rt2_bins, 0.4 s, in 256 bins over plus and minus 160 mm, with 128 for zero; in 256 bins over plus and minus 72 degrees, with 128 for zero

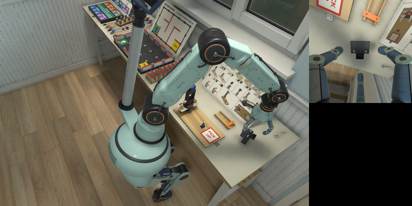R 399 -220 881, 0 1 -100, 100 -4 0, 95, tips 0 -56 147, 48 28 146, -48 28 146. Base. Camera -317 -556 1734, 29 59 -75, 91 -42 2

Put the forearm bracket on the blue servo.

0 128 129 109 128 128 128 83 128 128 128 128 128 128 128 128 128 128 128 128
